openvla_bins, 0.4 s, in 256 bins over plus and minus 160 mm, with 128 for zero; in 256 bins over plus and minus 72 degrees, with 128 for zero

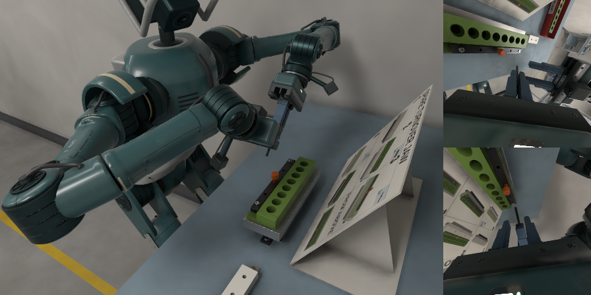R 97 -12 718, 44 25 86, -83 -26 49, 30. L 122 -35 751, -35 93 -7, -43 -23 -87, 5. Base. Camera 586, -6 -83 -55

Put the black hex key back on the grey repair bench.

135 133 143 128 128 128 70 128 128 128 128 128 128 0 128 128 128
